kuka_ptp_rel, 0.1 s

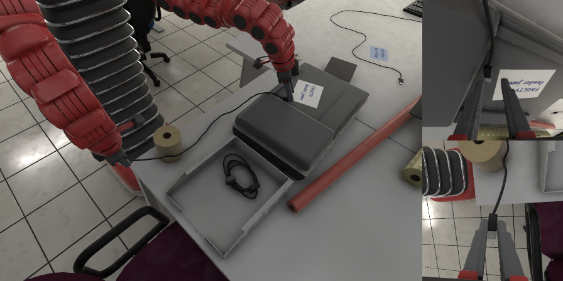R joints 60 35 -32 -8 24 -26 96, 562 -260 150, -22 18 -96, 95 -17 -25, 14. L joints -31 17 26 11 12 -29 25, 714 311 143, 25 33 -91, -55 82 15, 26. Torso joints 734. Camera 981 -353 730, -42 43 -80, 69 72 2

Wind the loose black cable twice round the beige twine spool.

R: GRIP(0.1)
L: PTP_REL {A1 1.04, A2 -0.44, A3 0.57, A4 0.30, A5 4.20, A6 0.30, A7 1.17}
L: GRIP(27.0)
